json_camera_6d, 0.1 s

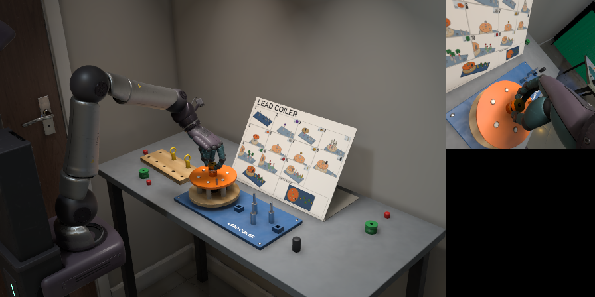R -36 51 1714, 4 89 45, 88 19 -45, 22, tips 16 28 124, 24 65 125, 6 65 125, -10 43 56, -22 42 51. Base. Camera 1733, -5 -90 -44
{"arm": {"position": [-0.036, 0.051, 1.714], "rotation": [0.482, -0.407, 0.776, 0.875, 0.185, -0.447], "gripper": 0.022, "thumb": [0.016, 0.028, 0.124], "index": [0.024, 0.065, 0.125], "middle": [0.006, 0.065, 0.125], "ring": [-0.010, 0.043, 0.056], "little": [-0.022, 0.042, 0.051]}, "base": [0.000, 0.000, 0.000]}

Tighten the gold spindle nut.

{"arm": {"position": [-0.035, 0.051, 1.714], "rotation": [0.899, -0.227, 0.374, 0.436, 0.379, -0.816], "gripper": 0.007, "thumb": [0.018, 0.046, 0.118], "index": [0.023, 0.056, 0.123], "middle": [0.006, 0.059, 0.122], "ring": [-0.010, 0.042, 0.056], "little": [-0.022, 0.042, 0.051]}, "base": [0.000, 0.000, 0.000]}
